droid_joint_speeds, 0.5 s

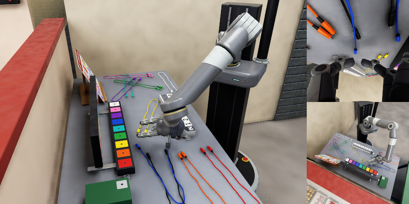R joints -28 63 -40 84 -9 85 33, 562 -73 859, -46 -33 -83, 39 -91 14, 16, tips 0 -21 158, 30 125 157, 0 18 160, -30 125 157. Torso joints 777. Base. Camera 1370 367 1535, -74 -47 -48, -53 85 -1

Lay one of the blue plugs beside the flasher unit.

[-0.02, -0.10, 0.04, 0.36, 0.32, -0.58, 0.11, 0.90, 0.000, 0.000, 0.000, 0.000, 0.000, 0.000, 0.000, 0.000, 0.000, 0.000, 0.000, 0.000, 0.000, 0.000, 0.000, 0.000]
